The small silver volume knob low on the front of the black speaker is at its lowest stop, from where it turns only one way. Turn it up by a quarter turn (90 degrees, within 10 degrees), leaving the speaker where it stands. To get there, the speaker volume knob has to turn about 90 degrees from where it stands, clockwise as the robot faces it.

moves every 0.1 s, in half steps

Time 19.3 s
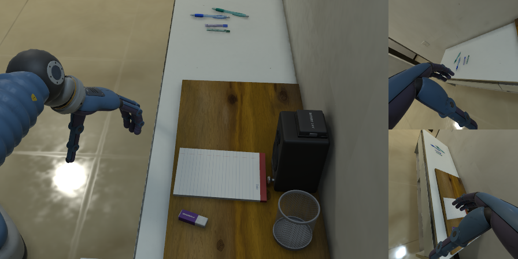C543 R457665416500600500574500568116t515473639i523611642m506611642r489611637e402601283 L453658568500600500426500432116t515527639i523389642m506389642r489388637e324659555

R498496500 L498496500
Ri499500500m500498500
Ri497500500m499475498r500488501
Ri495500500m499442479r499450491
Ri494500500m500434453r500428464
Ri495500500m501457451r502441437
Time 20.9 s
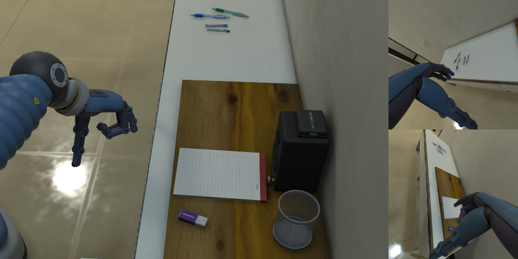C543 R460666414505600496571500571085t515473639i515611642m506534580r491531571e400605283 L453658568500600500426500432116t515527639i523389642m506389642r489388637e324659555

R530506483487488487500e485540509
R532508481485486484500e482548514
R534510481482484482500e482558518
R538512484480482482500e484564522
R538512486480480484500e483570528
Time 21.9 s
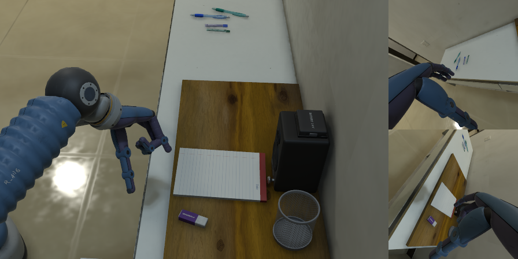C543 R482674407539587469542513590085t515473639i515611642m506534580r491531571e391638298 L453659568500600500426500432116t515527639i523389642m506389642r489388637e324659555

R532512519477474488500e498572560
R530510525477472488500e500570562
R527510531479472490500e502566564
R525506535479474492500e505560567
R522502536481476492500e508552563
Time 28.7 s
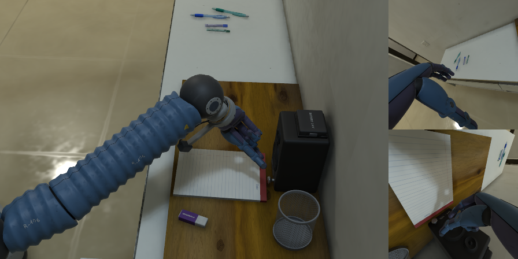C543 R540697433568566468502542591018t516517645i515564642m506535580r492532571e409675363 L453658568500600500426500432116t515527639i523389642m506389642r489388637e324659555

R524534480500498498500e504498502
R520534482e502500502
R516528483500498500500e502498500
R509520487
R505514490500498500500
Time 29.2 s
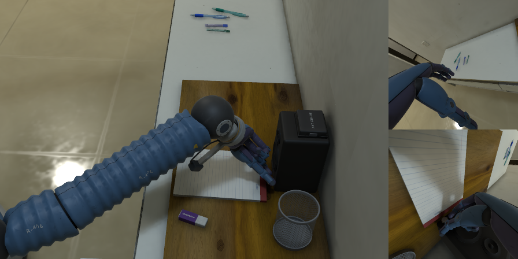C543 R545705429568566469501542591018t516517645i515564642m506535580r492532571e409675362 L453658568500600500426500432116t515527639i523389642m506389642r489388637e324659555

R501508494
R500502496
hold
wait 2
Rt499503500i500496500
Rt499504500i500495500
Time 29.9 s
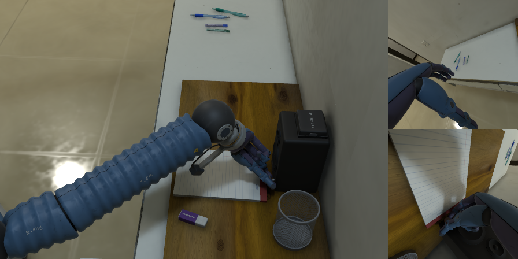C543 R545707429569566469500542591018t516517645i515563642m506535580r492532571e409675362 L453658568500600500426500432116t515527639i523389642m506389642r489388637e324659555

Rt499504500i500494500
Rt499504500i500494500
Rt499504500i500497500
Ri500500499
Rt499504500
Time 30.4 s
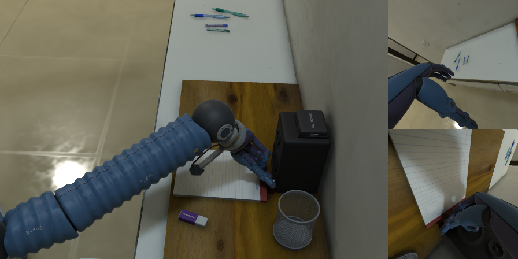C543 R545707429569566469500542591011t516521645i515558642m506535580r492532571e409675362 L453658568500600500426500432116t515527639i523389642m506389642r489388637e324659555

Rt499504500
hold
Rt498504499
hold
R498496500t499505499
Rt499505499
Rt499500500
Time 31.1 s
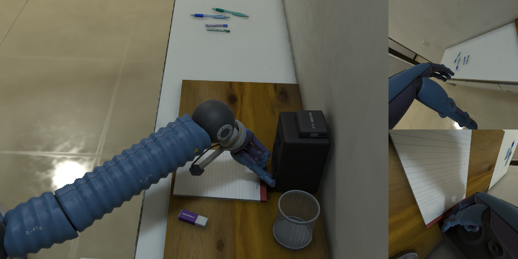C543 R545707428569566469500542591005t516527644i515559642m506535580r492532571e409675362 L453658568500600500426500432116t515527639i523389642m506389642r489388637e324659555

Rt499508500i500492497m501499498r500500498
Rt500517499i501484494m501500496r500500496
Rt501525498i503480491
Ri503481492m500500496r500500496
Rt500524498i502480492m500500496r500501496
hold
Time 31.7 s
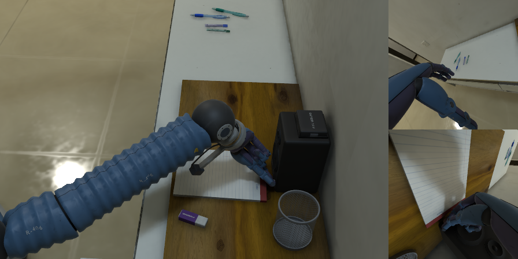C543 R545706429569566469500542591002t516529645i516556641m506535578r492532565e409675362 L453658568500600500426500432116t515527639i523389642m506389642r489388637e324659555

Rm500500496r500501497
Rr500501497
hold
R498496498508500499500m501500496r500501497
R498496496524500498500
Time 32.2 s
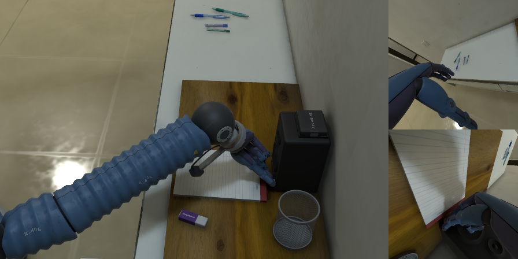C543 R545706428569567472501538592001t516530645i515556642m506536577r492534559e408675361 L453658568500600500426500432116t515527639i523389642m506389642r489388637e324659555

R499496492536500498500r499501498
R497498492540498498500
R497500492540498498500r500502499e471512493
R497500492540500498500e470514497
R497500494532500499500e478510498
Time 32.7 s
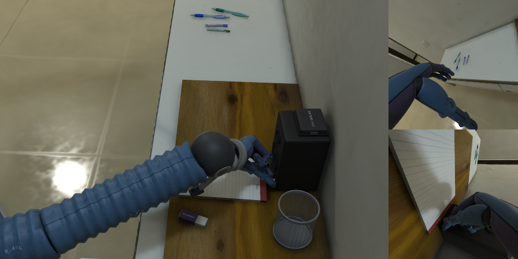C543 R546706428570572497501503600000t515532645i515556642m506536577r491536558e401677358 L453658568500600500426500432116t515527639i523389642m506389642r489388637e324659555

hold
hold
hold
R496502498516500500500t501518498i503482492
R497504494530500499500t501515498i503484493
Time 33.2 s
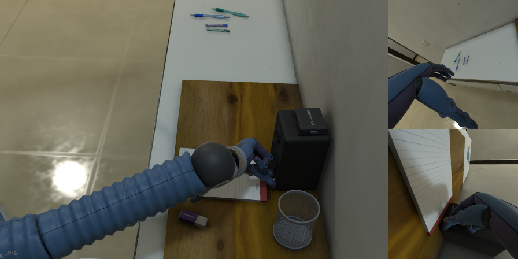C543 R546706428570571505501492600000t515532645i515557642m506536577r491536558e399678358 L453658568500600500426500432116t515527639i523389642m506389642r489388637e324659555

R497504492536500498500t501513498i502486494
R497504492538498498500t501512499i501487495m501500496
R497504494538498500500t501511499i501488495
R497504492534500499500t501510500
R496502496522500498500i501489496
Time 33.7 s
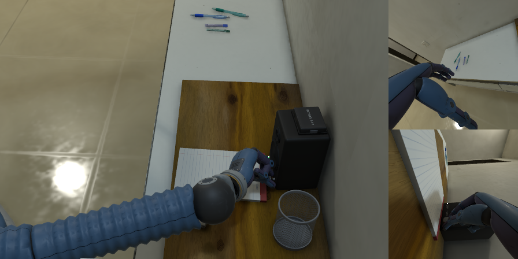C543 R546707427570565528500461592000t515532644i515557642m506536576r491536558e394681360 L453658568500600500426500432116t515527639i523389642m506389642r489388637e324659555

hold
Rt500508500
R496500500
Rt500506500i501491497m500500497
R496494500t500503500i500497499m500500499
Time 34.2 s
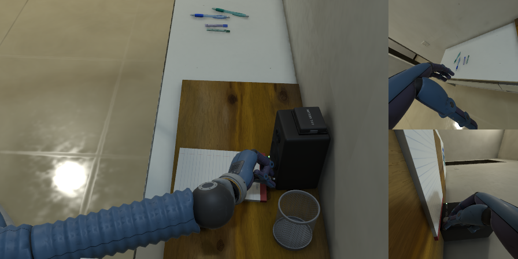C543 R546707427571565529500460591000t515532645i515557642m506536576r491536558e393682361 L453658568500600500426500432116t515527639i523389642m506389642r489388637e324659555

R498490500t500500499i500501500m500500499
R498484500490500501500t500499500m500500499
R496482502478502500500i500501500
R496480502470500501500t499499500i500501500m500500499e516484478
R496482504468500501500t499494500i500504500m500499501r500498504e522484482
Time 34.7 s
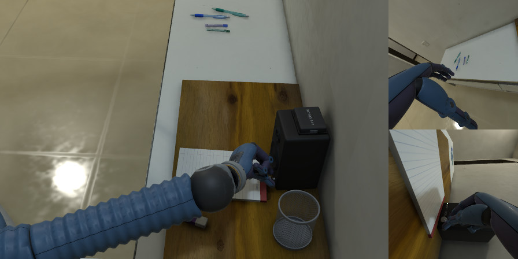C543 R545704427570569517500475597003t516530644i515559642m506536577r491536558e395679357 L453658568500600500426500432116t515527639i523389642m506389642r489388637e324659555

R497482508468500503500t499490500i500507500r500498506
R495484510466500503500t499490500m501499502r500498506
R495484512464500500500i500503500m501499502r500498507
R497484510464500500500i500499500r500498506
R497488512466500503500i500499500r500498505
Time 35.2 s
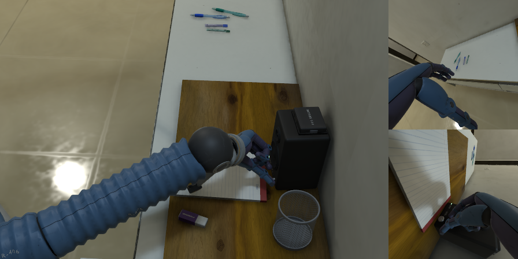C543 R544701428570571494500508600015t517520645i515565642m506534579r491532569e402675354 L453658568500600500426500432116t515527639i523389642m506389642r489388637e324659555

R497490514466500503500m500500502
R497492514466500503500e532492521
R497494514466500501500t499499499
R499496514470500501500
R497498512472502501500
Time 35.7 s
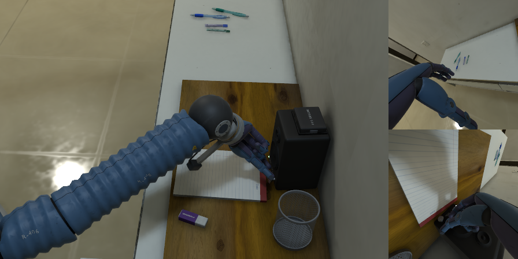C543 R544701430569567473500537593013t517521644i515564642m506534581r491531570e409673357 L453658568500600500426500432116t515527639i523389642m506389642r489388637e324659555

R499496506482500500500
hold
R498496500
hold
hold
hold
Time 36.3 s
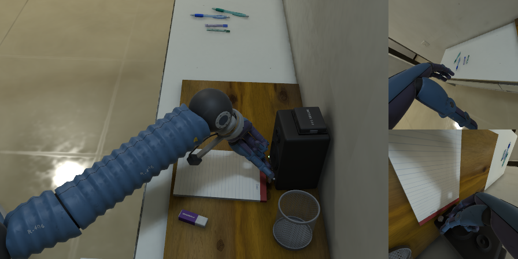C543 R544701431569566469500542591013t517521644i515564642m506534581r491531570e411672358 L453658568500600500426500432116t515527639i523389642m506389642r489388637e324659555

R500506496500496500500
R503518492500490500500
R503520490500488500500m500501501
R503518492500488500500
R501510494500492500500t499496498
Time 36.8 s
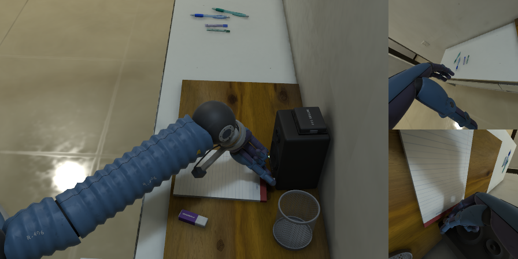C543 R545706429571566475492543590013t517522644i515564642m506535581r491531570e412670355 L453658568500600500426500432116t515527639i523389642m506389642r489388637e324659555

R500502496500496500500m500500501
R500498500500498500500
hold
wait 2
Rt498503498i500497500
Rt498505498i500495500
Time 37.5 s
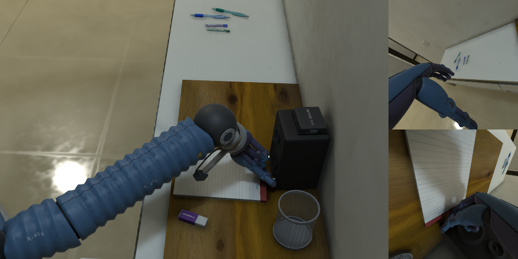C543 R545707429571566476491542590009t517525644i515564642m506535581r491531570e412670354 L453658568500600500426500432116t515527639i523389642m506389642r489388637e324659555

Rt499505498
Rt499498499i500495500
R498496500t499503499i500496499
Rt499509499i501491497m500500497r500501497
Rt499515498i501486494r500500496
Ri501486494m500500496r500500496
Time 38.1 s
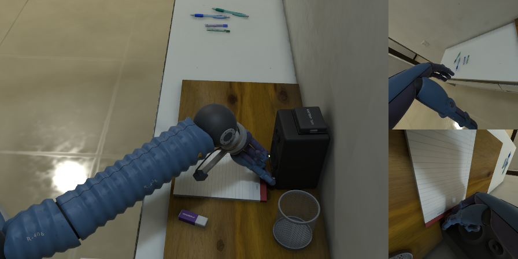C543 R545707429571566476491542590002t517531644i515561642m506536580r491532568e412670354 L453658568500600500426500432116t515527639i523389642m506389642r489388637e324659555

Rt499514499m501500496r500501496
Ri502486495r500501496
Rt500514499m500500496r500501497
Rm500500496r500501497
hold
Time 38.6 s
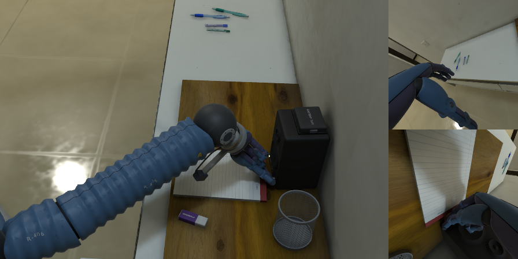C543 R545707429571566476491542590002t516532644i515560642m506536577r491533561e412670354 L453658568500600500426500432116t515527639i523389642m506389642r489388637e324659555

R498496500504500500500m500500496r500501497
R498494498514500499500
R498494496524500500500r500501498
R499496494530498501500e480510496
R499496494534498501500m501500496r500502499
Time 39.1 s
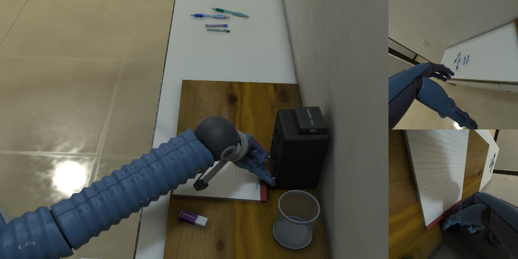C543 R545707429571570489490525596002t516532644i515560642m506536575r491535558e409671352 L453658568500600500426500432116t515527639i523389642m506389642r489388637e324659555

R499496494538500502500
R499496494538500502500
R499496492536500502500
R499496492536500502500
R499498492536500502500e480516516
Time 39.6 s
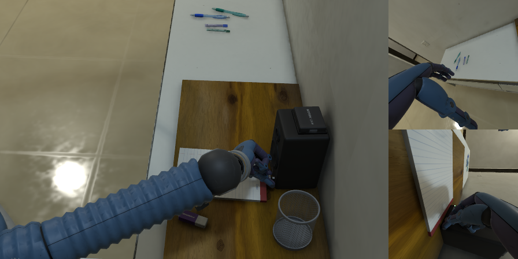C543 R545707428569571513490491599001t517532644i515560642m507536575r491536558e403674351 L453658568500600500426500432116t515527639i523389642m506389642r489388637e324659555

R499498494532500501500
R498498496528500501500
R500496496518500500500
hold
R498496500502500500500
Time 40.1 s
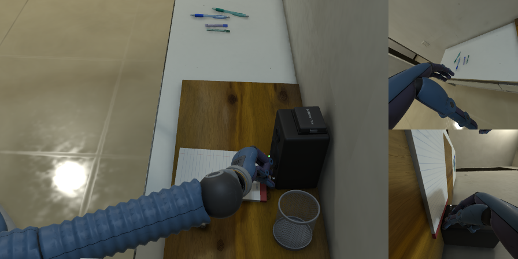C543 R546707428568569525491474596001t517532644i515560642m507536575r491536558e399677354 L453658568500600500426500432116t515527639i523389642m506389642r489388637e324659555

Rt499509500i501490497m500500496
Rt499505500i501494498
Rt499503500i500497499m500500498
Rt500501500i500499500m500500501
Rt500501500i500500499
Rt500499500i500500499
Ri500501500
R498494502t500499500
Rt499495500i500504500
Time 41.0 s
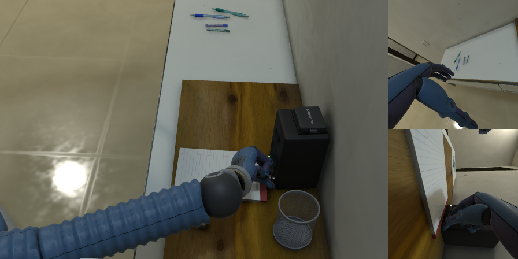C543 R545707428568569525491474596005t517530644i515563642m506536575r491536558e399677354 L453658568500600500426500432116t515527639i523389642m506389642r489388637e324659555

Rt498488500i500506500m500499502r500497505
R498496500t497486500i500504500m500500502r500496508
Rt498492500i500501500m500500503r500496508
R498492500494500499500i500498500m501500503r500499507
R496486502484500498500i500497500
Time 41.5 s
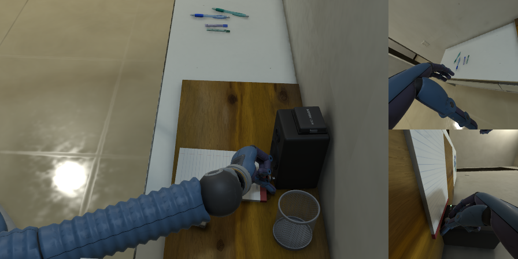C543 R545707428568569523491477597017t516519644i515567642m506534578r491532569e399677354 L453658568500600500426500432116t515527639i523389642m506389642r489388637e324659555

R496480504474500497500t499500500i500497500r500500503
R495478506470500497500m500500502
R495478508468500499500
R495480512466500499500
R497480512466500499500m500501502
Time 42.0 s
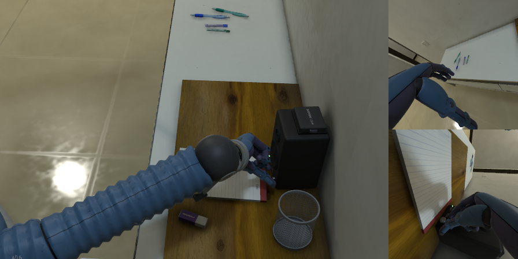C543 R545703429570571503490506599016t517519645i515564642m506534579r491531570e405672349 L453658568500600500426500432116t515527639i523389642m506389642r489388637e324659555

R495484514466500499500t498499499
R497488514466500499500e529492513
R496488516468500499500e528494519
R497492514470500499500m500500502e526492519
R497494512470500497500e526492519
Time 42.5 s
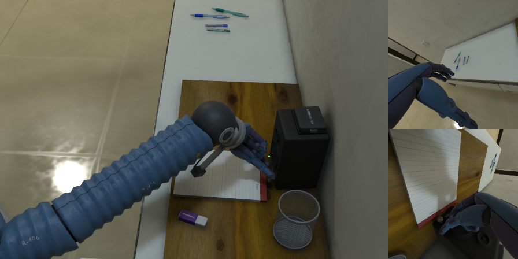C543 R544701431571568482491535593014t516521644i515564642m506534580r491531570e412669351 L453658568500600500426500432116t515527639i523389642m506389642r489388637e324659555

R497496508476500498500
R498496504
hold
R498494502500500500500
hold
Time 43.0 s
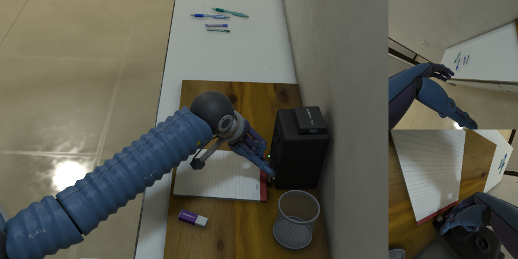C543 R544701432572566476491542590014t516521644i515564642m506534580r491531570e414668352 L453658568500600500426500432116t515527639i523389642m506389642r489388637e324659555

R500502498
R505512492
R507518491
R507518491500502500500
R505512492
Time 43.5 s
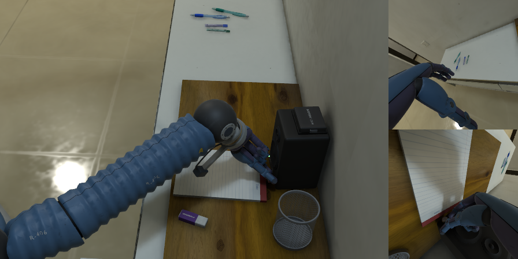C543 R546705430571566476492542590014t516521644i515564642m506534580r491531570e414668352 L453658568500600500426500432116t515527639i523389642m506389642r489388637e324659555

R502506496t499497499
R500500498
R500498498
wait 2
R498494502m500501502
Rt499497498
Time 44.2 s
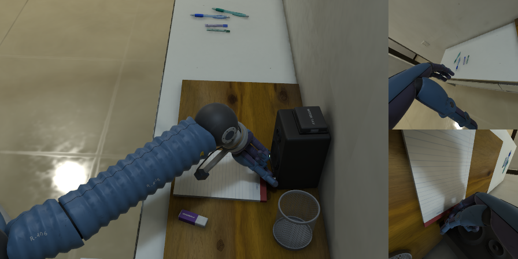C543 R546707430571566476492542590014t516521644i515564642m506534580r491531570e414668353 L453658568500600500426500432116t515527639i523389642m506389642r489388637e324659555

hold
hold
R498494502
Rm500500501
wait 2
Rt499503498i500497500
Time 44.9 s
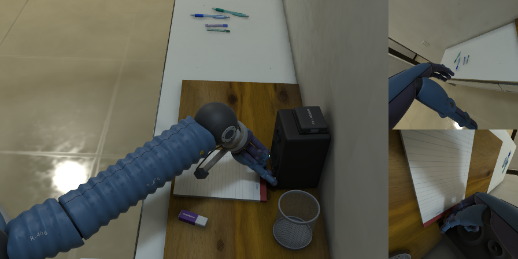C543 R546706430571566476492542590012t517523644i515565642m506535581r491531570e414668353 L453658568500600500426500432116t515527639i523389642m506389642r489388637e324659555

Rt499505498i500495500
Rt499505498i500495500
Rt499498499i500495500
Rt498502499i500497499
Rt499508499i501491497m500499498r500500498
Rt499515498i501487495m500500497r500500496
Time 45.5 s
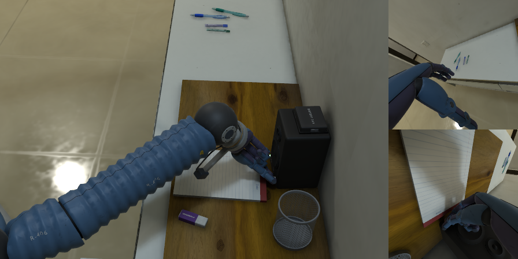C543 R546706430571566476492542590001t517531644i515560642m506535580r491531569e414668353 L453658568500600500426500432116t515527639i523389642m506389642r489388637e324659555

Rt500516498i502486494m500500496
Rt500515499m501500496r500501496
Rm501500496r500501496
R498496500i501486495m501500496
Rm500500496r500501497
Rt500512499i501489496m500500496r500501497
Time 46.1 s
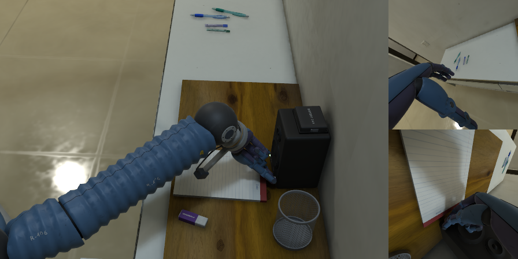C543 R546706430571566476492542590001t517532644i515560642m507536577r491533563e414668353 L453658568500600500426500432116t515527639i523389642m506389642r489388637e324659555

R498496500504500500500t499506500i500494499m500500496r500501497
R498494498514500501500m500500496r500501497
R498494496524500500500i501494498r500502498
R501494494532500501500m500500496e476510496
R499496492536500502500
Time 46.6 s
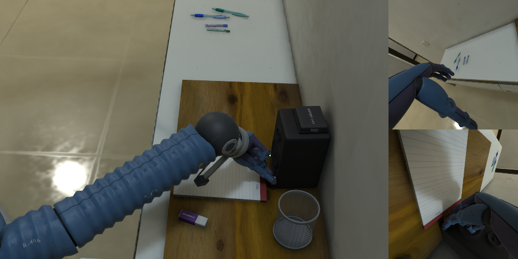C543 R546706430571570486492527596002t516532644i515560642m506536575r491535558e411670351 L453658568500600500426500432116t515527639i523389642m506389642r489388637e324659555

R499496492538498502500t500508500i501493498m501500496
R499498492536498502500t500509499i500491497
R499500494530500501500t501511499i501490496m501500496
R498498496522500500500t500512499i501489496
Rt501514499i502488496
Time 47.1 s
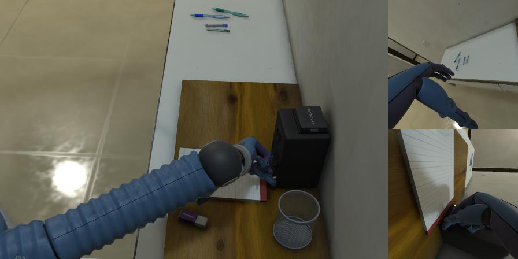C543 R546706429569572507491499600000t517532644i515559642m507536574r491535558e405671349 L453658568500600500426500432116t515527639i523389642m506389642r489388637e324659555

Rt500515499i501487496m500500496
R498498502r500500499
hold
R498496502t500508500i501493498m500500498
R496492500t500501500i501500500m500500501r500500501
R496486500t500499500i500501500
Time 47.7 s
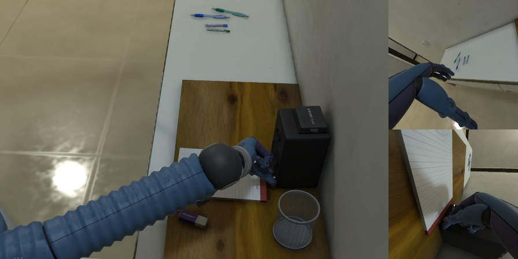C543 R546706429569572508491498600001t517532644i515560642m506535573r491535558e405672348 L453659568500600500426500432116t515527639i523389642m506389642r489388637e324659555

R496480500t500499500
R490468501t500498500i500501500e498502502
R480452504t499495500i500503500m500500501r500499503
R469440509t498488500i500507500m500500503r500498506
R456430514t498488500i500507500m500499504r500497508
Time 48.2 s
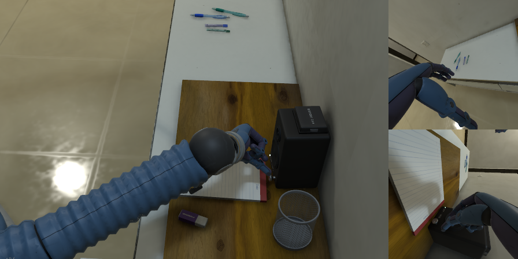C543 R541695430569572508491498600011t517525644i515566642m506535576r491534563e403671346 L453658568500600500426500432116t515527639i523389642m506389642r489388637e324659555

R448430517t498491500i500504500m501499504r500498506
R446438519i501500500r500499505e480508494
R452450519i500498500m500501503r500499503
R462464514i500497500
R477474510m500501502r500500501
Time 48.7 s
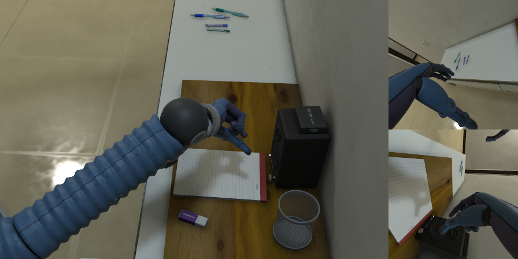C543 R529682434570571508491498600015t517520645i515565642m506534579r491531570e399672343 L453658568500600500426500432116t515527639i523389642m506389642r489388637e324659555

R487486507
R494494503i500499500
Rm500501502
R498494500
R498494500t499499499
hold
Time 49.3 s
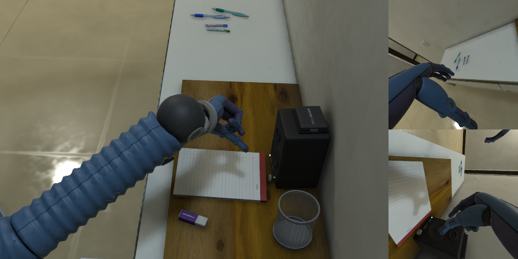C543 R528682435569572508491498600014t517521644i515565642m506534580r491532570e398672343 L453658568500600500426500432116t515527639i523389642m506389642r489388637e324659555

hold
hold
R498496500
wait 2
R510510499492500499500
R520522498484500498500
R528530497478502498500
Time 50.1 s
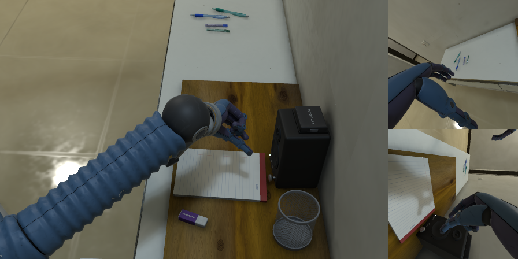C543 R531685434570572502491505599013t517522644i515565642m506534580r491532570e401672343 L453658568500600500426500432116t515527639i523389642m506389642r489388637e324659555

R530532497476502500500e534492520
R532534497474502499500
R530536499474500499500
R530536499474500497500
R530534499476500498500
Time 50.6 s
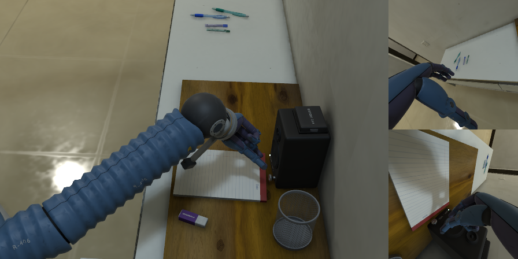C543 R540696433571569485492529595013t517522644i515565642m506534580r491532570e410669348 L453658568500600500426500432116t515527639i523389642m506389642r489388637e324659555

R528530499478502498500
R524524498480502500500
R512512499488500501500
R502500500496500500500
hold
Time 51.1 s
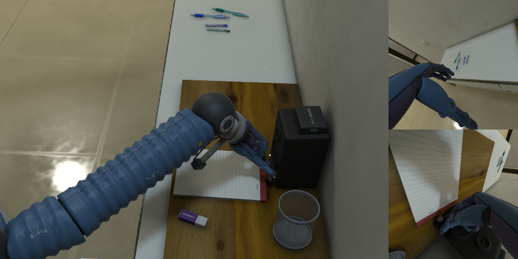C543 R545701432571566477493540592013t517522644i515565642m506534580r491532570e415667351 L453658568500600500426500432116t515527639i523389642m506389642r489388637e324659555

hold
R498496500
hold
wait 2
R500506496e497506510
R503518492
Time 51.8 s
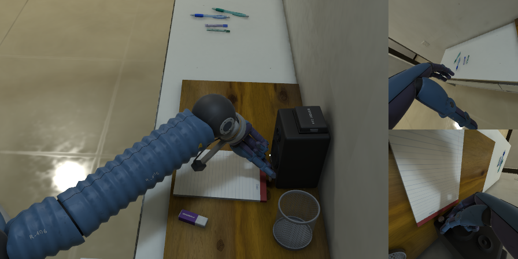C543 R545702432571567477493540592013t517522644i515565642m506534580r491532570e415667352 L453658568500600500426500432116t515527639i523389642m506389642r489388637e324659555

R503522490
R501516492
R501508494
R500502496
hold
